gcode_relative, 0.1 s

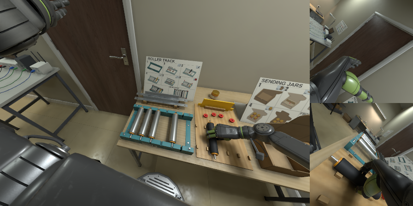R 448 -209 31, 13 24 -96, -13 97 22, 33, tips 16 23 124, 23 71 125, 6 71 125, -10 40 59, -21 40 54. L 382 342 622, 99 -15 3, -15 -99 -2, 96, tips 15 12 123, 21 -106 124, 4 -106 125, -13 -107 122, -28 -104 102. Base. Head 20 48. Camera 96 27 625, 62 23 -75, 34 -94 0

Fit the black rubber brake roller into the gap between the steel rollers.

T1 G91 G1 X0.5 Y-1.1 Z4.9 A0.0 B0.0 C0.0 S18.3
